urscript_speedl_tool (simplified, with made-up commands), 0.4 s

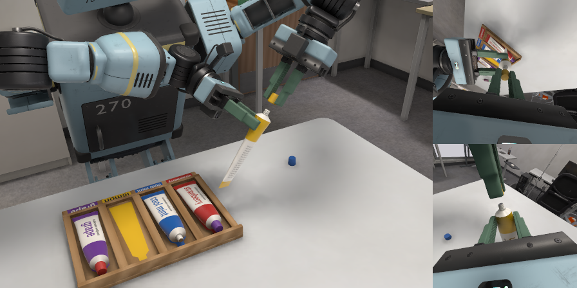R 60 374 695, 72 37 -59, -39 -48 -78, 36. L 97 324 706, -52 82 -25, 70 24 -68, 16. Base. Camera 553, -2 51 86, 100 5 0

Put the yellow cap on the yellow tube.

right: speedl(in_tool([0.000, 0.000, 0.000, 0.00, 0.00, 0.00]), a=5)
right: rq_move(186)
left: speedl(in_tool([0.004, 0.000, 0.024, 0.00, 0.00, 0.00]), a=5)
left: rq_move(233)
set_base([0.000, 0.000, 0.000])
